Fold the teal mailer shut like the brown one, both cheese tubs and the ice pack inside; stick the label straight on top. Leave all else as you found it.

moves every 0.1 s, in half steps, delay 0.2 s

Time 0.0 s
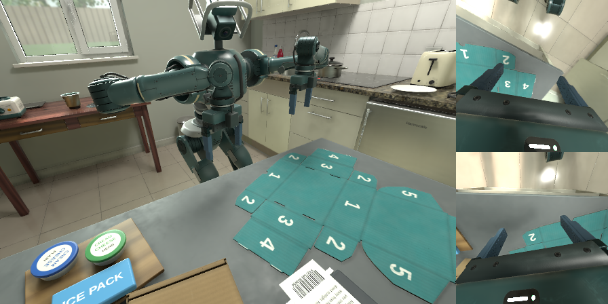C528 R500571386500600500569500572110e424528389 L570561445500600500569500572110e607521510

hold
R500496500 L500496500
R500484500e500484500 L500484500e500484500
R500470500e500468500 L500470500e500468500
R500458500e500458500 L500456500e500458500
R500450500e502456500 L500448500e500454500
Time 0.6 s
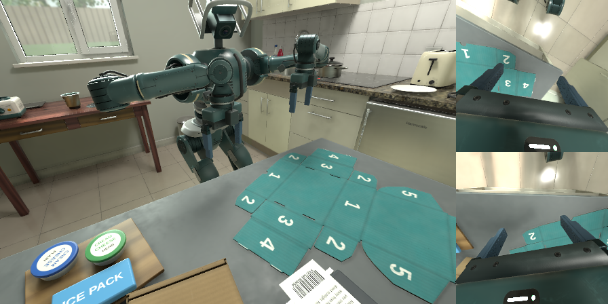C528 R500568386501600500569500572110e424524389 L570557445500600500570500572110e607517510

R500450500e502456500 L500450500e500454500
R500454500e500456500 L500456500e500456500
R500456500e500456500 L500458500e500456500
R500458500e500458500 L500458500e500458500
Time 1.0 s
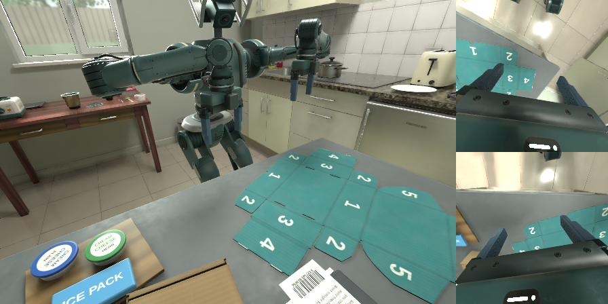C528 R500557386500600500569500572110e425514389 L570546445500600500570500572110e607507510

R500460500e500458500 L500460500e500460500
R500460500e500460500 L500460500e500460500
R500462500e500462500 L500462500e500460500
R500468500e498462500 L500468500e502464500
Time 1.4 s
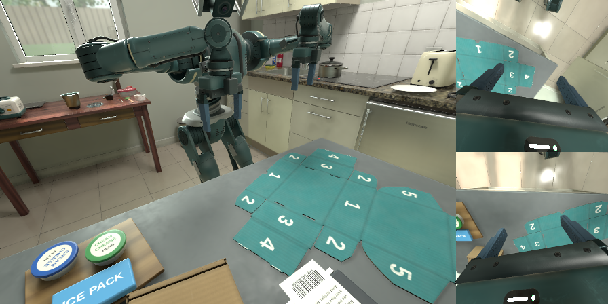C528 R500548386500600500569500572110e425505389 L570537445500600500570500572110e607498510

R500482500e498472500 L500482500e502476502
L500496500
hold
hold
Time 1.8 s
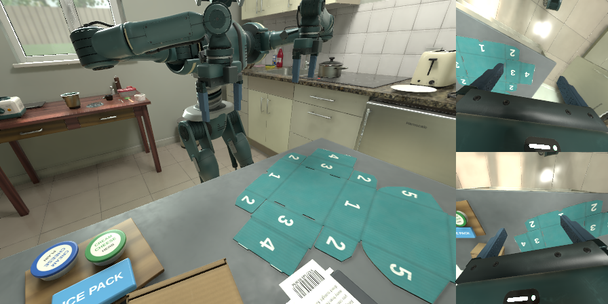C528 R499543386500600500569500572110e424499389 L570533445500600500569500572110e607493510

hold
hold
B500499495
B501494482
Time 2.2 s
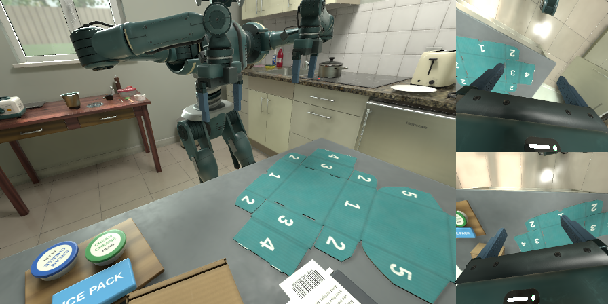C528 R500543386500600500569500572110e424500389 L570533445500600500569500572110e607493510

B503489464
B504484449
B504482442
B503482442
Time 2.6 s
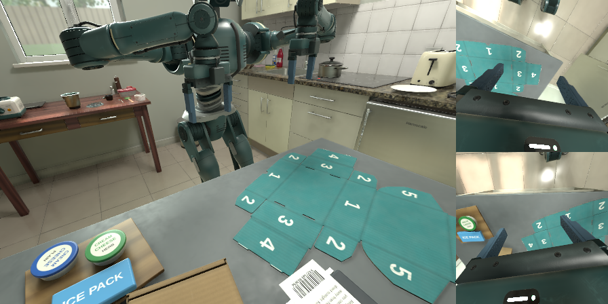C528 R485543382500600500576500565110e411500392 L561533434500600500576500565110e604493494

B503484449
B502489463
B501494481
hold
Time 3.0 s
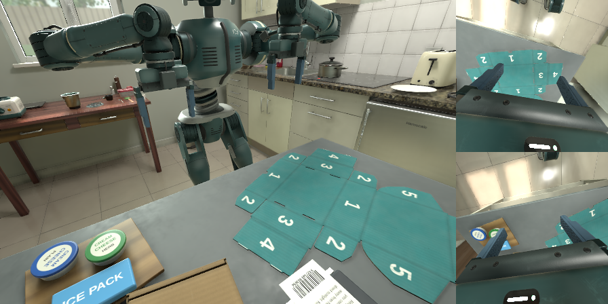C528 R462543378501600500585499553110e390500400 L545533418500600500585500552110e597493471

hold
hold
hold
hold
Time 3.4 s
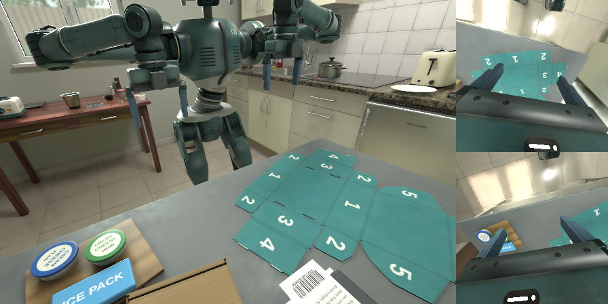C528 R461543378500600500585500552110e389500400 L544533417500600500586500552110e596493470

hold
L498500500500498502500
L490502500500494506500
L480504500502490512500e502500502
L470504499502486520500e502502502
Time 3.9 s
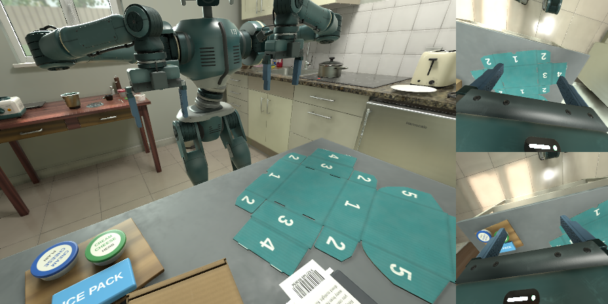C528 R461543378500600500585500552110e389500400 L544533417499600500585501553110e596493470

L462502499503480526500e504504504
L452502501505474530500e504504504
L444496499509468536500e506504506
L438490497513462542500e506506506
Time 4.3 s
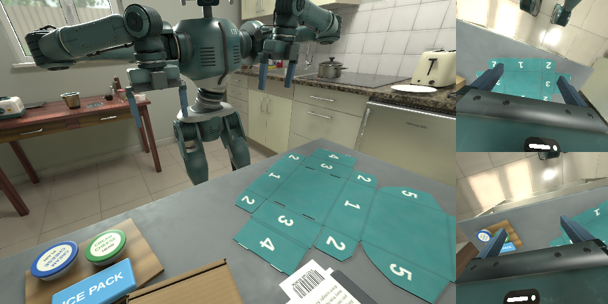C528 R461543378500600500585500552110e389500400 L536534417483598501576513563110e597494471

L434482492517456546500e508504510
L430472488521450553500e508504510
L432460482527444557500e510506512
L437450475535440561500e508510508
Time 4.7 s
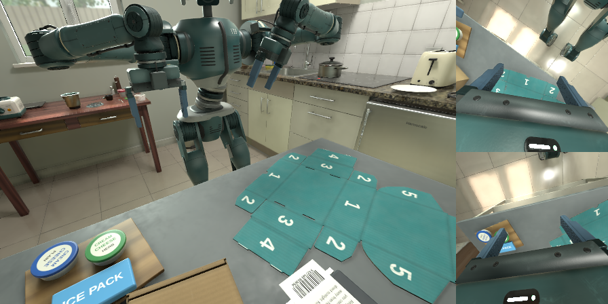C528 R461544378500600500585500552110e389500400 L522531416452587501547525585110e598494472

L445440463542436565500e508512508
L459430451550432569500e510512512
L477426439556430571500e510514512
L498424426562428575500e512512516
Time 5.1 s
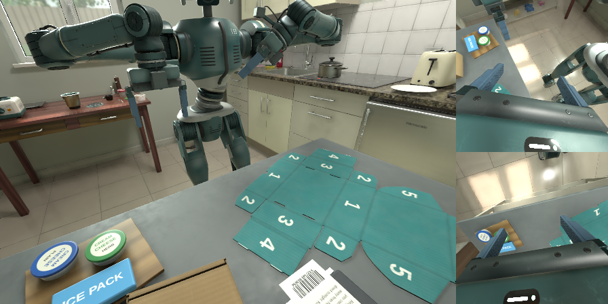C528 R461543378500600500585500552110e389500400 L509519410419557491493506600110e600496475

L520428412568428580500e512510516
L546438403574428582500e510510514
L572454400576428586500e510512514
L596476400578428590500e510516514
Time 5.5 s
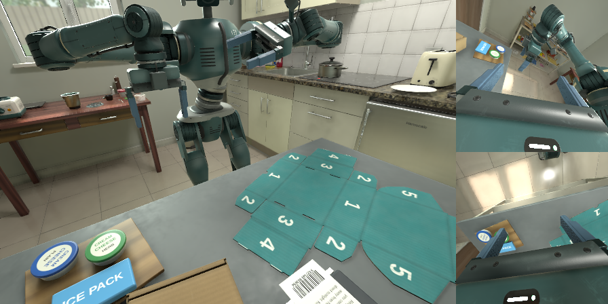C528 R461543378500600500585500552110e389500400 L511503392410518461458444572110e602498477

Re500500500 L616500407576430592500e510512516
L632524415574428594500
L644552429574428594500
L645574451570428594500e510512514
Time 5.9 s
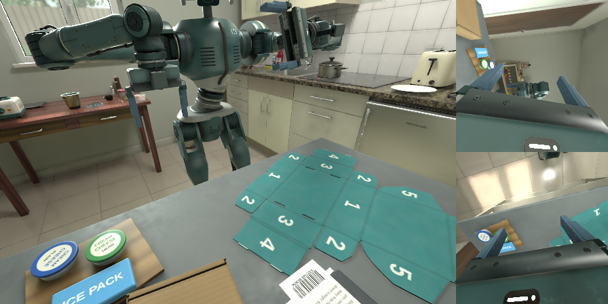C528 R461543378500600500585500552110e389500400 L533500371438500422493400506110e604501481

L649590471564424590500e510508514
L648596491558422583500e508504512
Re502502500 L642600511552422577500e506500512
L627598531546422571500e506498510
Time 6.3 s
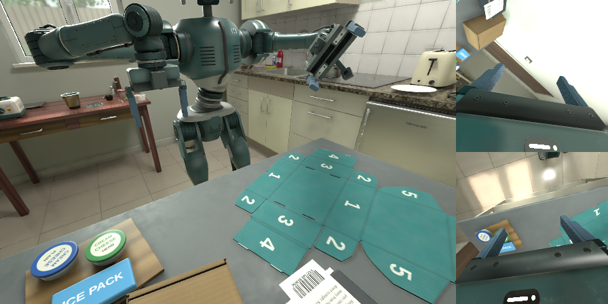C528 R461543378500600500585500552110e389499400 L565517362484519403564427475110e606503484

L611596551542422565500e506500508
L595592564539424559500e506500508
L578588572535430551500e504500506
L562576575533434545500e504498506
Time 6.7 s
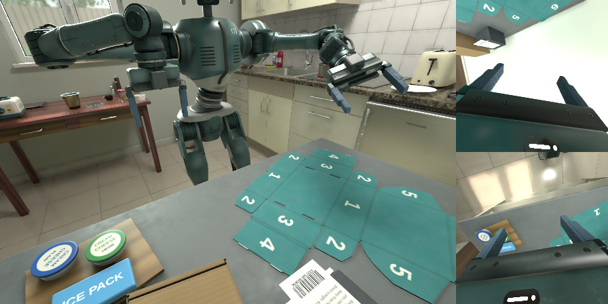C528 R461543378500600500585500552110e389499400 L591538370520553417597476508110e607503486

L546566575531440537500e504498504
Re500504500 L532554573527446531500e502498504
L522542567523454525500e504500504
L517534558520460520500e502500502
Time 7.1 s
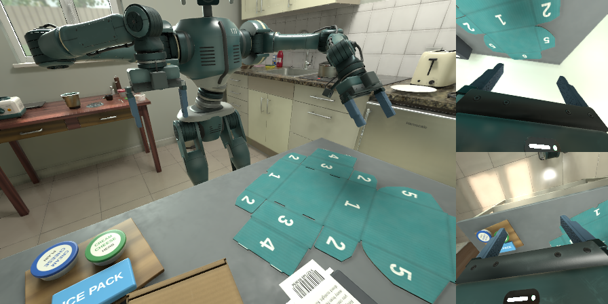C528 R461543378500600500585500552110e389499400 L604554386532578447586499551110e608502488

L513526548518468516500e502500502
L507520538514476510500e502500502
L503512526510484506500e502500500
L502506514504492504500e502500500
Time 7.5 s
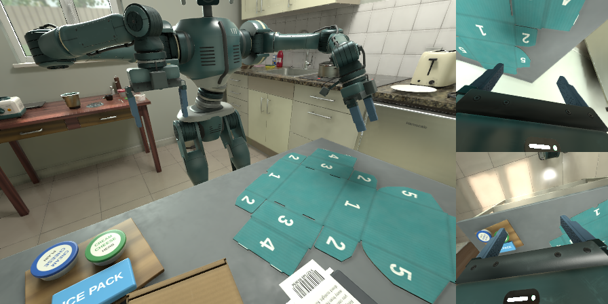C528 R461543378500600500585500552110e389499400 L607561398533589468568501573110e608503489

hold
L500500500500500500500
hold
hold
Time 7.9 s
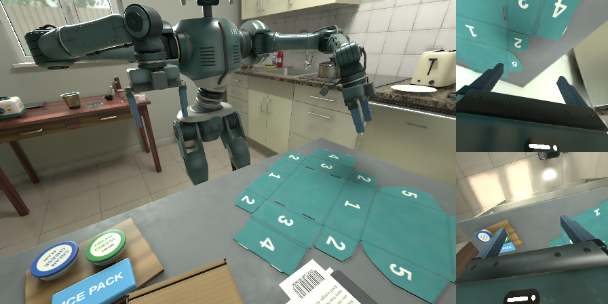C528 R461543378500600500585500552110e389499400 L608562401532591473564500577110e608503489

hold
R506500500502502498500
R516502502504506494500
R530504505506510488500
R546504507510516482500
R562502507517524478500
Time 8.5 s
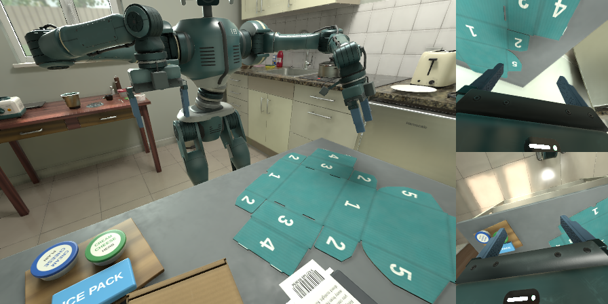C528 R463544378504600502587496549110e390499399 L608562401532591473564500577110e608503489

R576500510523530475500
R590496512527538469500
R604488512533544467500
R614480511543550465500
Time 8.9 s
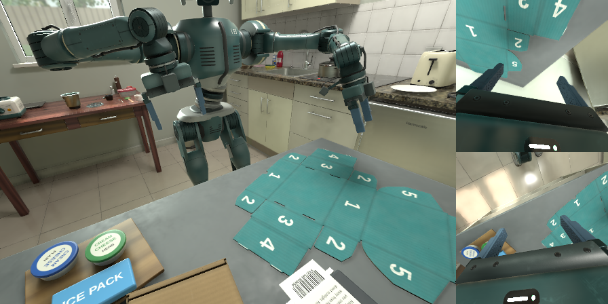C528 R478544380522597513592475530110e394500396 L608562401532591473564500577110e608503489

R624470507553558463500
R628460501561564463500e541514477
R630448493571566464500e541514479
R631436479581570464500e547520479
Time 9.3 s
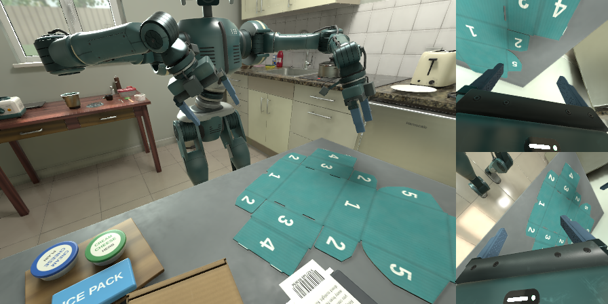C528 R503539382554579529584450479110e403504390 L608562401532591473564500577110e608503489

R625430463591574466500e546522481
R613428447601572468500e546518483
R602430428611572469500
R586436408617572471500
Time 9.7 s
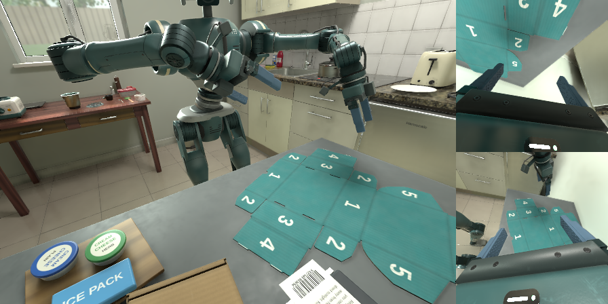C528 R530525377586541529543469415110e413507386 L608562401532591473564500577110e608503489

R569452394621568471500
R553470385625564469500
R537494379627564467500
R521518380625562469500
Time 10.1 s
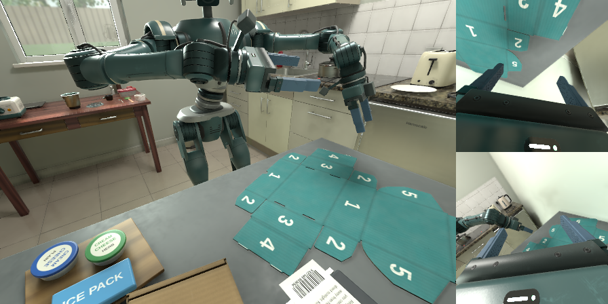C528 R548513356600506499497549413110e424512384 L608562401532591473564500577110e608503489

R507544390621560469500
R496562402615560469500
R488580418607558470500e542518499
R482592436599558472500e538516501
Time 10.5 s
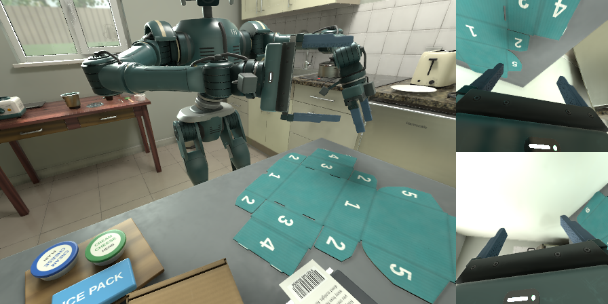C528 R552519332590503457492599492110e433516383 L608562401532591473564500577110e608503489

R477596455591556476500e534516503
R475596473580552480500e530514503
R474592487570550484500e530510503
R478582497560544487500e528510503
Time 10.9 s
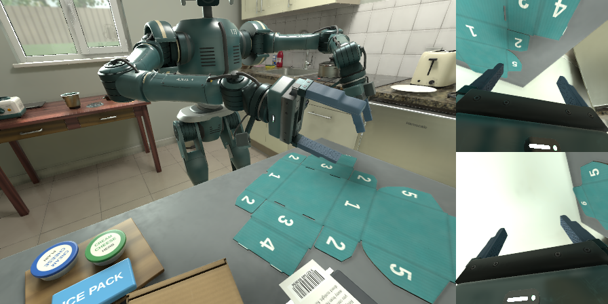C528 R548539319568529433523578558110e440519383 L608562401532591473564500577110e608503489

R480570506550538489500e522508503
R480560510540534493500e518506502
R486546512532526495500
R490532510522518497500
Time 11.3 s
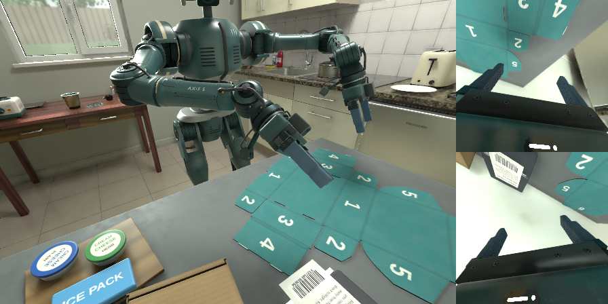C528 R543556319550553432551546573110e445521384 L608562401532591473564500577110e608503489

R494516506512510498500
R498506504
hold
hold
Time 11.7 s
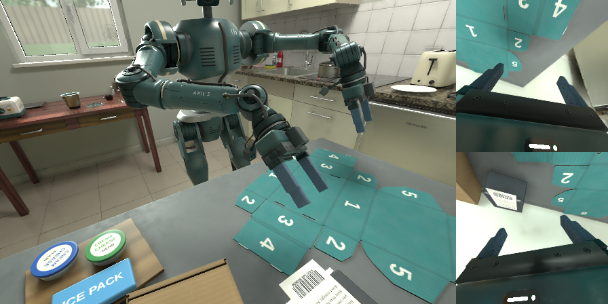C528 R541562321544562434561534572110e446523385 L608562401532591473564500577110e608503489

hold
hold
hold
R502498498
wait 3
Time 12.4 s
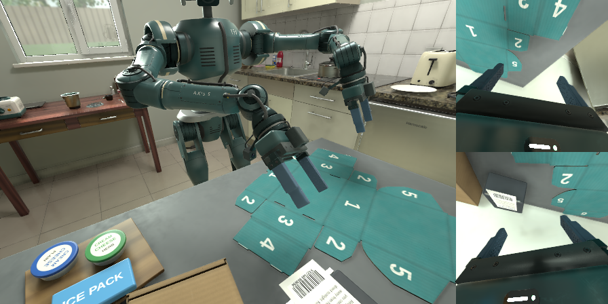C528 R541562321544561434560534572110e447522385 L608562401532591473564500577110e608503489

R514536486500500502460 L516536486500500500460
R529566477500500502460 L529564475502500500460
R524554483500500500460 L524552481502500500460
R508518494500500500460 L508516492500500498460
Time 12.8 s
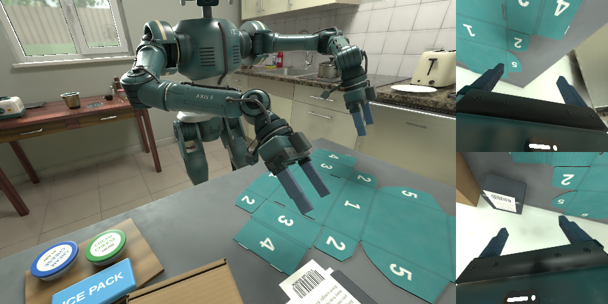C528 R544569319543562434560535572095e452525386 L611569399532591473564500577100e607506486

R498498500500500500460 L500498500498500498460
R498498500500500500460 L498498502500500500460
R500500500500500500460 L502502500500500500460
R500500500500500500460 L500500500500500500460
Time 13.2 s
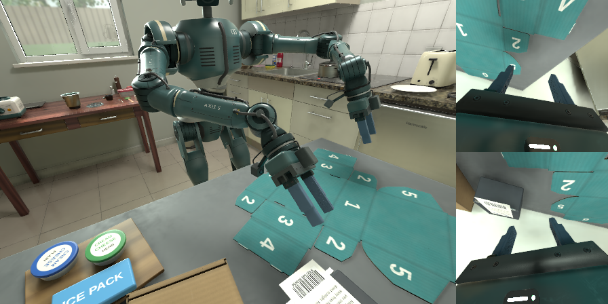C528 R545571318543562434560534572059e454526387 L612571398533591473564499577064e607507485

R500500500500500500460 L500500500500500500460
R500500500500500500460 L500500500500500500460
L500500500500500500463
hold
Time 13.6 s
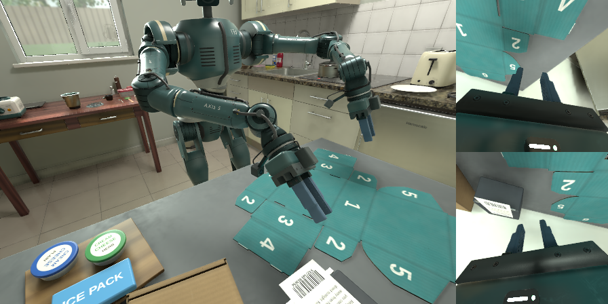C528 R545571318543562434560534572023e454526387 L612571397533591473564499577028e607507485

hold
hold
R500526500 L498526500
R500552500e512516508 L498554502e496518494
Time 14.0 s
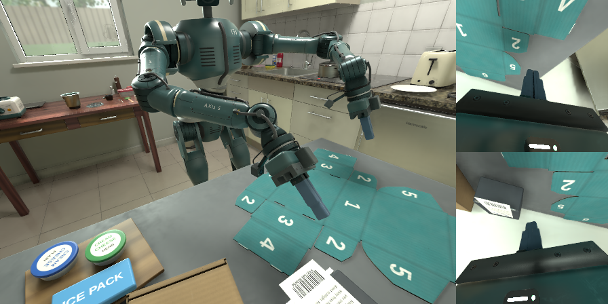C528 R545571318543562434560534572000e454526387 L612571397533591473564499577000e607507485

R502564502 L498568502e494526494
R502560502 L496566502e492530490
R500562502 L496564502e492530494
R500558502 L498562500e490528490
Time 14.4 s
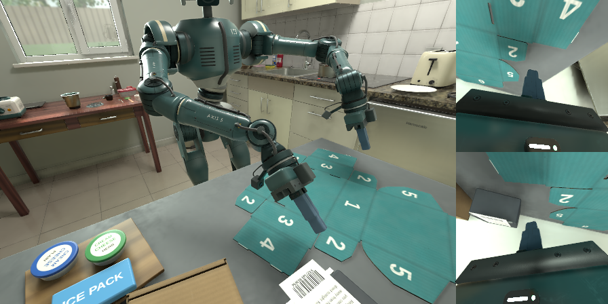C528 R545584318543562434560535572000e457531389 L611584398533591473564499577000e605513484

R498548502 L498554502
R500536502 L496540502
R500528500 L498530502
R502522500 L500524500
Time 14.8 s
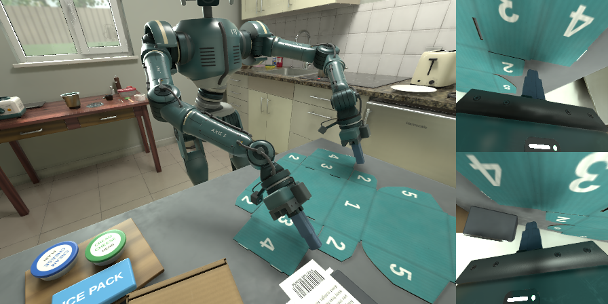C528 R545594319543562434560535572000e460535392 L610596398533591473564500577000e603518482

R500514500 L500514500
hold
L500500500
hold
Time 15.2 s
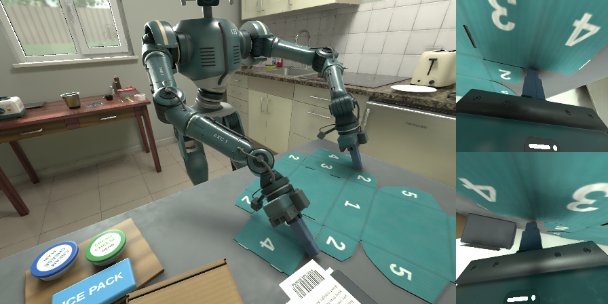C528 R545597319543562434560535572000e462537393 L610599398533591473564500577000e603520482

hold
R498506502 L498502502
R496510504 L494504504
R496510504
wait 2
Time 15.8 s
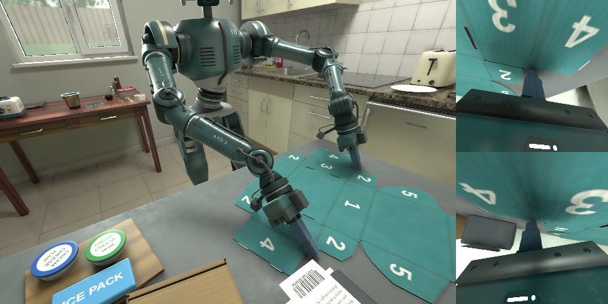C528 R545598319544561434560535572000e462537394 L610599399533590473564500577000e603520482

R479506522502502502500 L490504510
R461504539502506502500 L480502520
R453504547502508500500 L475502527502504502500
R455506549502508500500 L481502526500508502500
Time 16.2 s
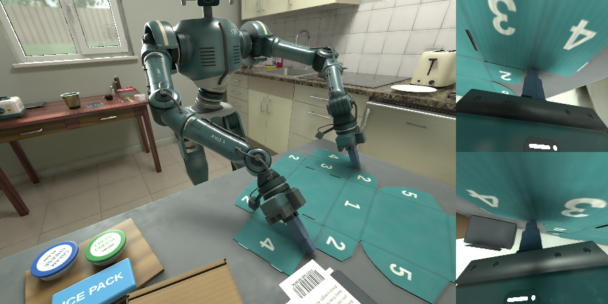C528 R541598323542561433562535571000e454539392 L608599400533590473564500577000e604520484

R457508549504508502500e446506497 L485502524500510500500
R457508549504510502500e452504499 L483502526500510500500
R455510549502510502500 L481502526500510500500
R455510549502510502500 L481502524502510500500e510492518
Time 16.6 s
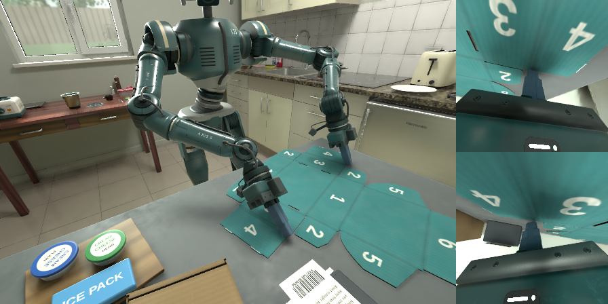C528 R532597333539561430566534567000e442541392 L604599406531590470569500572000e606519489

R457510549504510504500 L481502524502510502500e508492514
R457510549504510504500 L479502524502508502500
R457510551504508502500 L479502526500508500500
R457510551504508502500 L479502526500510500500
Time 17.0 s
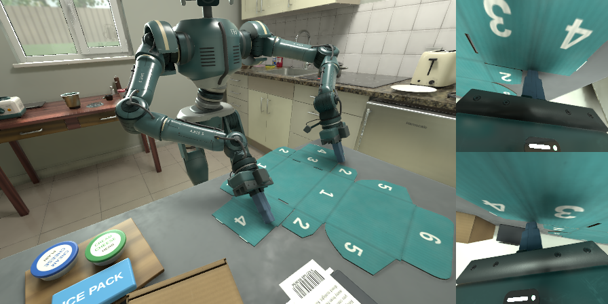C528 R524597342533560428571535562000e433543393 L600599411528590468574500567000e608518493

R457510551502510502500 L481502524502510500500
R457510551502510502500e472504507 L481502524502508502500
R457510551504510504500 L479502524502508502500
R457510551504510504500 L479502524502510500500
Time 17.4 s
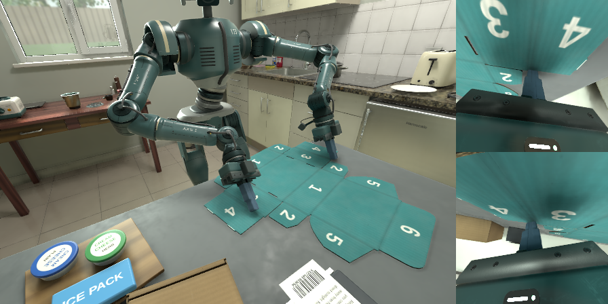C528 R515597353529560425575534557000e426545395 L596599416526590466579500562000e610518498

R459510551504508502500 L479502522502510500500
R459510551504508502500 L479502522500508500500
R457510551504510502500 L479502522500508502500
R461508547504510502500 L484500520500508502500
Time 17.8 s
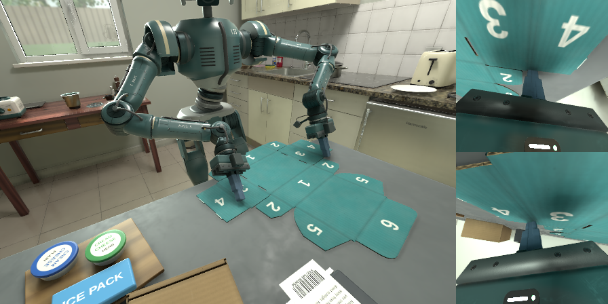C528 R507597363524560424578534552000e420547398 L591599421524590465583500556000e611518501

R479496524 L498488510502506500500e506484510
R500482500506502504540e506488488 L508474500
R518466502516504504540 L484466510500500502500
R527464527530506507540 L449468529502500504500
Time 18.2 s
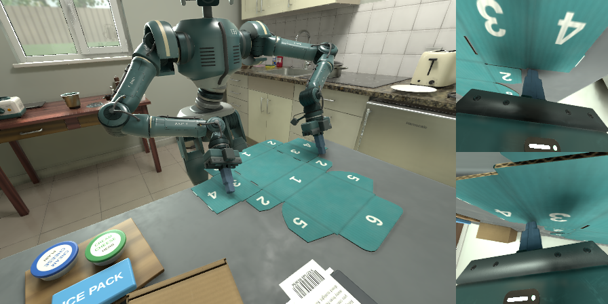C528 R503595368520562424580534549001e418547399 L590596424522591464585500552000e612516504

R535476547536506507540 L425480540502500504500
R539490553538506505540 L413496544502500504500e496506488
R541500553538506505540 L409504546504500504500
R541500555536506507540 L409504546504500504500
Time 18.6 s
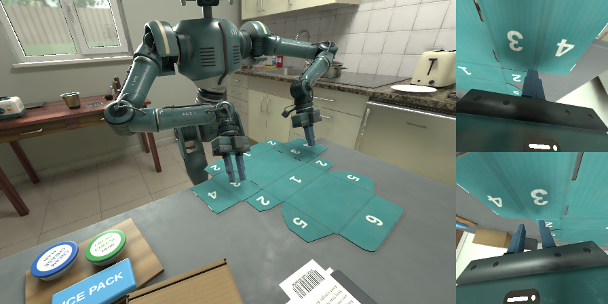C528 R510590376514580441581524553037e428547396 L576592432520592465585502552000e612516504

R541500555536506507540 L409506548502500504500
R543500555536506507540 L409504548502502504500
R541500555536506505536e558504505 L409504548504502504500e479532457
R541502555538506505500 L411504546504500504500e473536449
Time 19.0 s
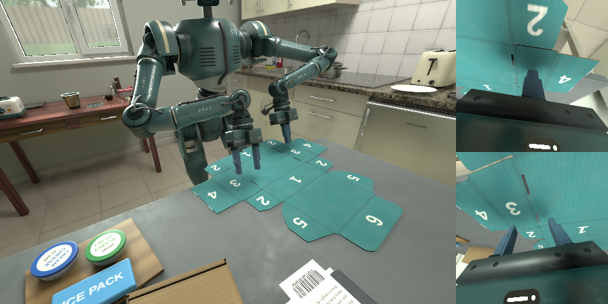C528 R519590389508593465583513555073e441549397 L556593442517593467585503552000e609522498

R541508551538506505500 L411506546502500504500e465544449
R539518549534506505500 L415506546502500504500e461548451
R527532537522504505500 L447502529502500504500
R514542520510502502500
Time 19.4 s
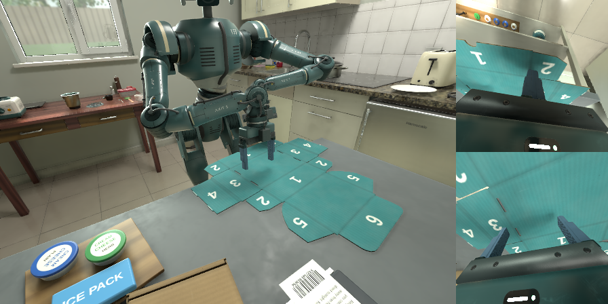C528 R528592400503600492585502553100e452551400 L537593453514594468585505552000e602531487

R506538508
R502528502 L500500498
R500520500
R500518498
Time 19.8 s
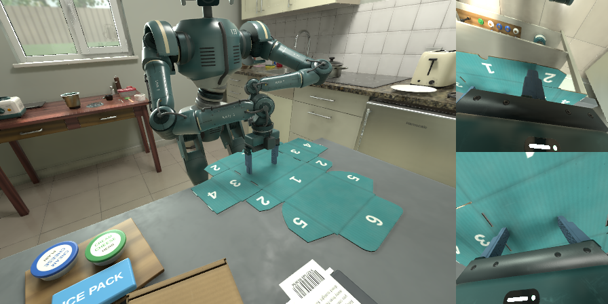C528 R530599403502600496585500552100e454553402 L534593454513594469585505552000e601532486

R500520498
hold
hold
hold
hold
